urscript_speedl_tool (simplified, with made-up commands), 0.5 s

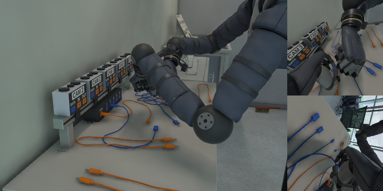R 48 321 994, -70 67 -22, 47 21 -86, 4, tips 17 33 106, 18 61 108, 6 43 74, -10 40 66, -21 39 59. L 34 320 985, 30 94 17, 36 5 -93, 4, tips 18 -33 106, 18 -59 109, 7 -44 65, -10 -42 58, -22 -41 53. Base. Camera 397, 0 31 95, 100 -1 0

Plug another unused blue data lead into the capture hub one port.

right: speedl(in_tool([-0.005, 0.000, 0.003, 0.00, 0.00, 0.00]), a=5)
right: rq_move(253)
right: set_thumb([0.000, 0.008, 0.001])
right: set_index([0.001, -0.005, 0.001])
right: set_middle([0.000, -0.001, 0.003])
right: set_ring([0.000, 0.000, 0.000])
right: set_little([-0.001, 0.000, 0.000])
left: speedl(in_tool([0.000, 0.000, 0.000, 0.00, 0.00, 0.00]), a=5)
left: rq_move(255)
left: set_thumb([0.000, 0.000, 0.000])
left: set_index([0.000, 0.000, 0.000])
left: set_middle([0.000, 0.000, 0.000])
left: set_ring([0.000, 0.000, 0.000])
left: set_little([0.000, 0.000, 0.000])
set_base([0.000, 0.000, 0.000])
